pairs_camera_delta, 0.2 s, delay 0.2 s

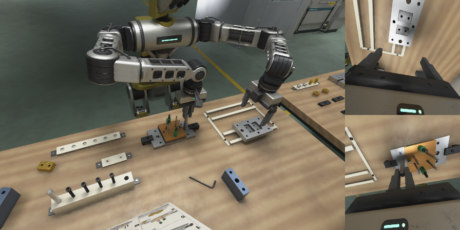R 61 -1 748, -8 71 70, -91 23 -33, 13. L 319 -7 711, -8 71 70, 39 67 -64, 104. Base. Camera 627, 8 -71 -70

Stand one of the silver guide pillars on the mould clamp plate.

R: position x=+0 y=+1 z=+0 grip=+15 | L: position x=+0 y=+0 z=+0 | base forward=+0 left=+0 turn_left=+0.0
